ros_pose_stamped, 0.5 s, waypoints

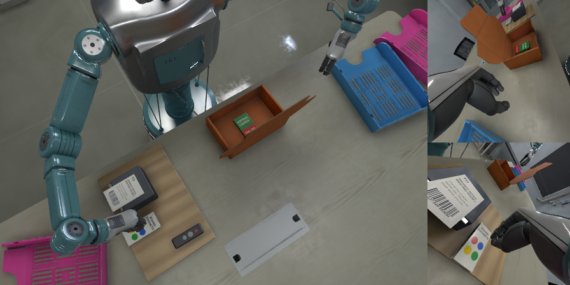R 585 -411 849, 23 0 -97, 0 100 0, 0, tips 15 40 123, 22 50 125, 4 49 124. L 451 431 908, 0 0 -100, -57 82 0, 26, tips 15 -26 124, 21 -67 125, 4 -67 125. Base. Camera 745 -223 1744, -28 18 -94, 53 85 0
right_pose: {position: {x: 0.5850, y: -0.4106, z: 0.8495}, orientation: {x: 0.002, y: 0.994, z: 0.001, w: 0.114}}
right_gripper: {position: 0.0000}
right_thumb: {thumb_x: 0.0147, thumb_y: 0.0400, thumb_z: 0.1234}
right_index: {index_x: 0.0217, index_y: 0.0500, index_z: 0.1255}
right_middle: {middle_x: 0.0043, middle_y: 0.0493, middle_z: 0.1242}
left_pose: {position: {x: 0.4509, y: 0.4311, z: 0.9077}, orientation: {x: 0.301, y: -0.954, z: 0.001, w: 0.000}}
left_gripper: {position: 0.0260}
left_thumb: {thumb_x: 0.0155, thumb_y: -0.0263, thumb_z: 0.1239}
left_index: {index_x: 0.0212, index_y: -0.0672, index_z: 0.1255}
left_middle: {middle_x: 0.0042, middle_y: -0.0674, middle_z: 0.1254}
base: {forward: 0.0000, left: 0.0000, turn_left: 0.000}

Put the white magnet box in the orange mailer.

right_pose: {position: {x: 0.5849, y: -0.4105, z: 0.8494}, orientation: {x: 0.002, y: 0.994, z: 0.001, w: 0.113}}
right_gripper: {position: 0.0960}
right_thumb: {thumb_x: 0.0138, thumb_y: -0.0330, thumb_z: 0.1102}
right_index: {index_x: 0.0205, index_y: 0.1262, index_z: 0.1102}
right_middle: {middle_x: 0.0040, middle_y: 0.1272, middle_z: 0.1105}
left_pose: {position: {x: 0.4510, y: 0.4311, z: 0.9076}, orientation: {x: 0.301, y: -0.954, z: 0.001, w: 0.000}}
left_gripper: {position: 0.0259}
left_thumb: {thumb_x: 0.0155, thumb_y: -0.0264, thumb_z: 0.1239}
left_index: {index_x: 0.0207, index_y: -0.0676, index_z: 0.1249}
left_middle: {middle_x: 0.0041, middle_y: -0.0671, middle_z: 0.1252}
base: {forward: -0.0002, left: 0.0002, turn_left: 0.000}
